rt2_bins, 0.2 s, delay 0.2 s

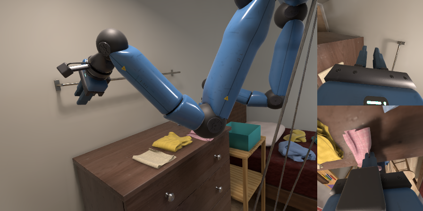R 437 -94 248, 5 16 -99, -13 -98 -17, 3. L 493 542 508, 81 12 -58, 59 -15 79, 22. Base. Camera -78 763 558, 70 -69 -18, -71 -70 -10

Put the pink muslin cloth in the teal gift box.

0 128 129 133 128 126 128 243 128 128 128 128 128 128 195 128 128 128
